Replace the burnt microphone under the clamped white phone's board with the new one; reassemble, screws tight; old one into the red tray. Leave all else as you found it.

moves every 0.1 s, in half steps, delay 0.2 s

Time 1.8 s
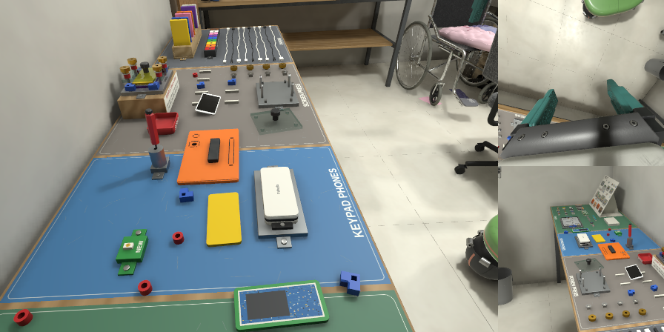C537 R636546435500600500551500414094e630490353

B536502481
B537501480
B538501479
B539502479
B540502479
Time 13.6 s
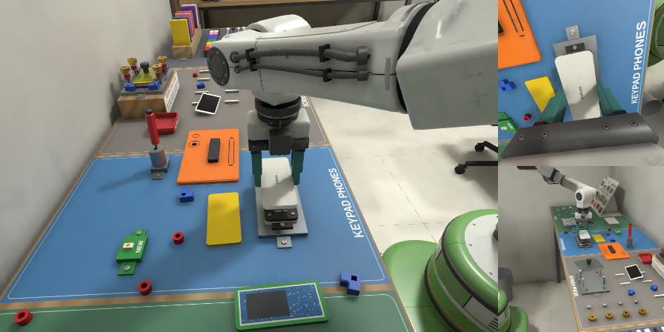C537 R508589355500600500600500503057e552508289

R416500493e450498521
R403500494e444500526
R397500492e442498529
R395498490e442498532
R395498490e441500536
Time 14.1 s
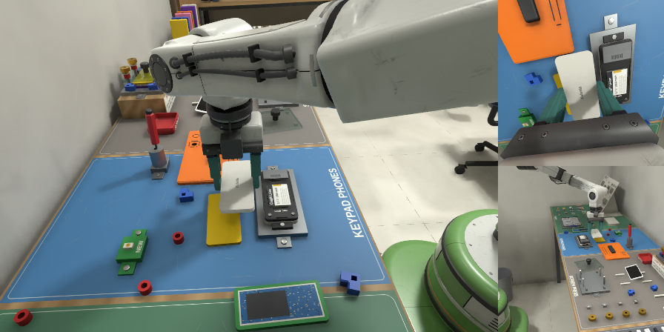C537 R486589354501600500600499503057e539507295

R396500493e440500541
R396500493e441498543
R395500490e440498548
R395500490499500502500e441500553
R397500492e438500561
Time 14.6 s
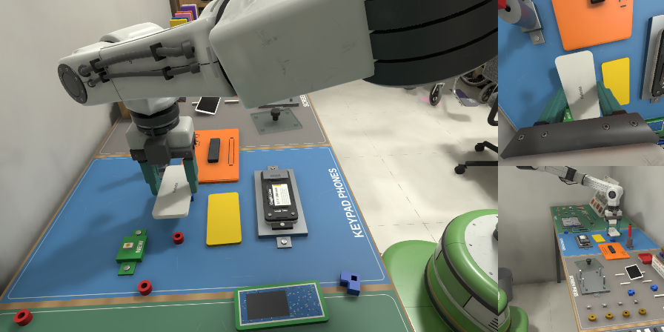C537 R459589351501600501600499503057e523506306

R402500492e441498563
R410506491e446500567
R433520493
R458536496
R480546497
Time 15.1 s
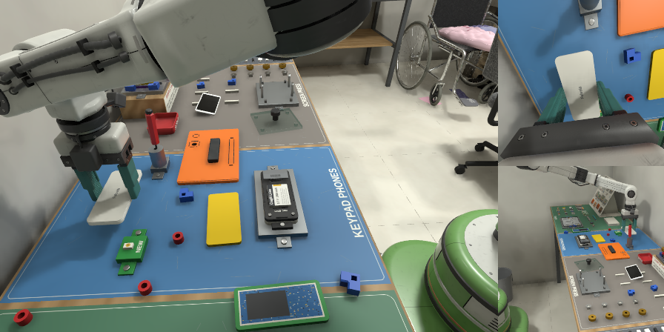C537 R435591349501600500600499503057e508507322

R494546498
R500536500
R500522500500500500512
hold
R500502500
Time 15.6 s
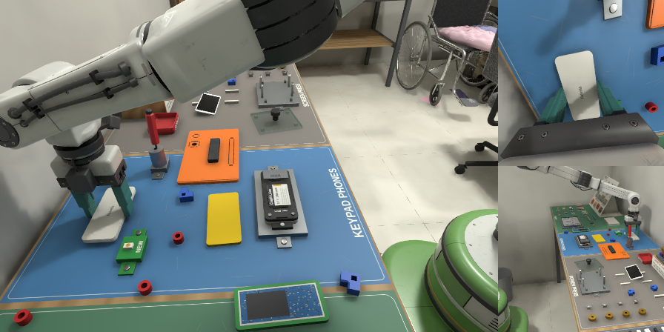C537 R432601349500600500600500503057e506512330

hold
hold
hold
hold
hold
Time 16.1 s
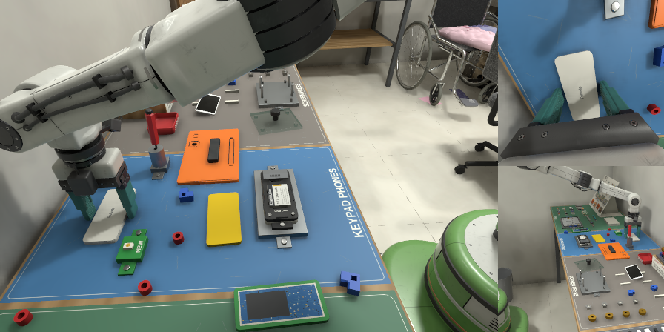C537 R432601349500600500600500503069e506513330

R500488500
R503474500
R509454501
R521444505500500500491e513468455
R545450510
R570464516
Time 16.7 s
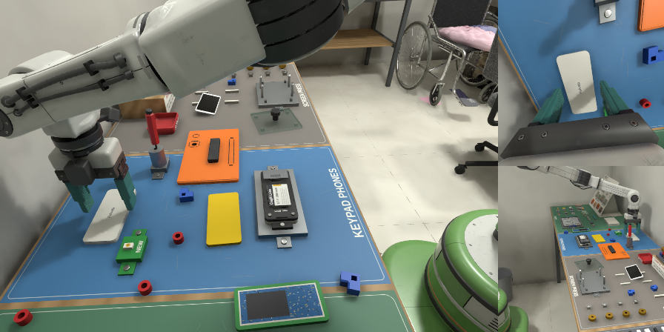C537 R434593350500600500600500503069e508508324

R591482522
R601494524e554498440
R607500526e555500446
R610500526e551502453
R610502526e551506458
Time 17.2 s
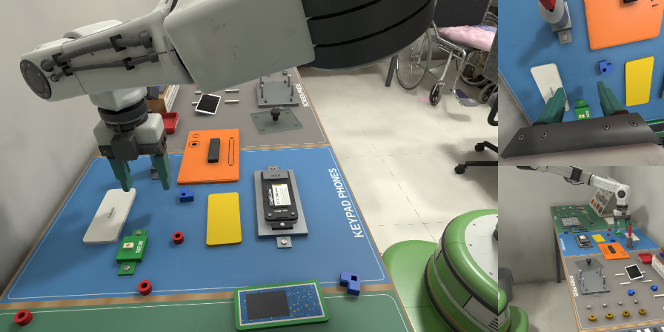C537 R457588355499600500600501503060e521506308

R609502528e549506464
R609500528e545506469
R607500526e544508473
R608500525e542508476
R605500525e540508480
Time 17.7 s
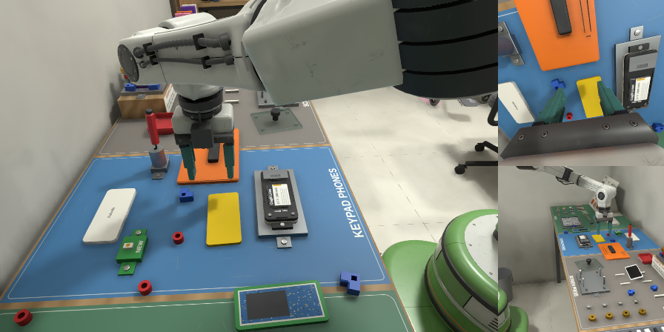C537 R485588362500600500600500503060e533507298

R597500524500498500500e533508485
R581500522
R557500514
R536500509
R516500505
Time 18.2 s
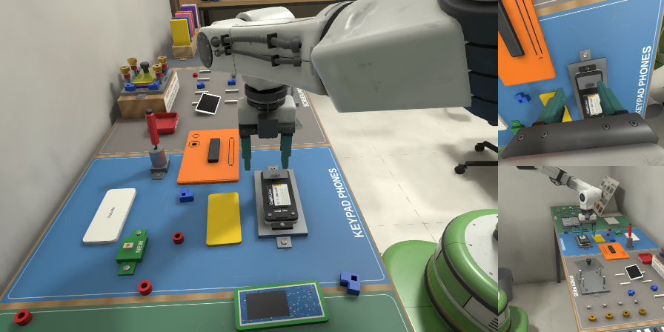C537 R508588367499600500600501504060e542510294

hold
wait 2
R500498500
R500502500
R500510500
R500518500
